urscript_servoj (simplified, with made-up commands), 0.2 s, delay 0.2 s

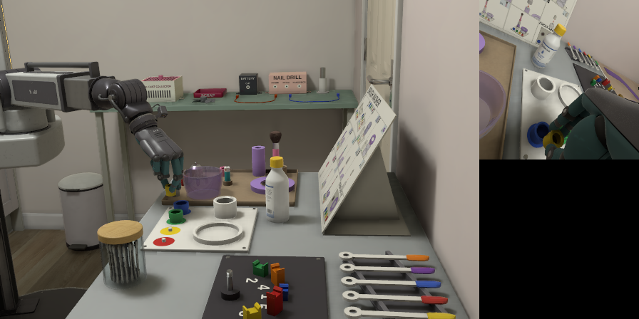R joints 52 92 98 1 -56 -1, 489 -528 75, 0 1 -100, 63 -77 -1, 16, tips 15 31 122, 24 61 123, 5 63 123, -8 28 68, -17 30 59. Torso joints 595. Base. Camera 495 -1719 466, 13 95 -28, 99 -14 -4
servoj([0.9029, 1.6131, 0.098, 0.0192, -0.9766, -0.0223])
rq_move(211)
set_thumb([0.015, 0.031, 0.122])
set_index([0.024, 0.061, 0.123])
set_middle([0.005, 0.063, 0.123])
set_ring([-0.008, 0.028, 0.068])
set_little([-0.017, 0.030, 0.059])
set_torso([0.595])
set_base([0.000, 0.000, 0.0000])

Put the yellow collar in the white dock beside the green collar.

servoj([1.0024, 1.5980, 0.175, 0.0880, -0.9617, -0.1423])
rq_move(251)
set_thumb([0.017, 0.048, 0.115])
set_index([0.023, 0.053, 0.121])
set_middle([0.005, 0.054, 0.119])
set_ring([-0.008, 0.029, 0.064])
set_little([-0.017, 0.031, 0.057])
set_base([0.000, 0.000, 0.0002])
